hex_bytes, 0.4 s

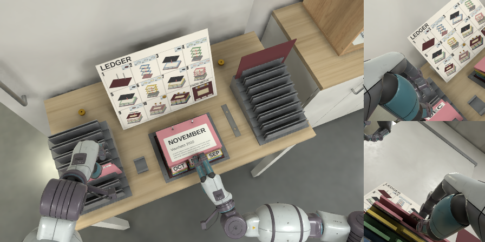R 54 1027 263, -36 27 89, -17 -96 23, 0, tips 23 48 154, 30 67 153, 6 66 153. L -261 870 215, -2 100 8, 13 9 -99, 13, tips 22 -41 153, 34 -75 154, 9 -74 154. Base. Camera 1114, -1 93 38, 100 1 0

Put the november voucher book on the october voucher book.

7FF7FE806800800800FFF80080080080080080080080080051B8A584586E7DA591E45800800800800800800800800800800800800
